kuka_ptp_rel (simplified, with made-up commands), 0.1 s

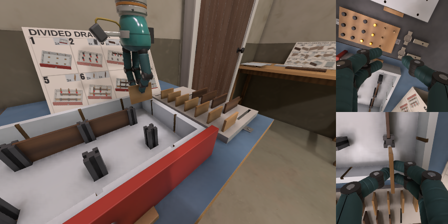R joints 102 55 -87 100 96 -77 57, 484 -131 96, 5 1 -100, 99 15 5, 0, tips 0 -9 144, 12 8 146, -12 8 146. L joints 107 97 -80 110 -69 95 61, 393 366 234, 0 -1 -100, 91 41 0, 31, tips 0 25 145, 12 -23 147, -12 -23 147. Torso joints 472. Base. Head -30 30. Camera 186 -46 189, 75 -44 -50, -50 -86 0

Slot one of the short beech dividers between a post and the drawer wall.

R: PTP_REL {A1 -0.18, A2 0.03, A3 -0.07, A4 0.12, A5 -0.18, A6 0.16, A7 0.06}
L: GRIP(31.1)
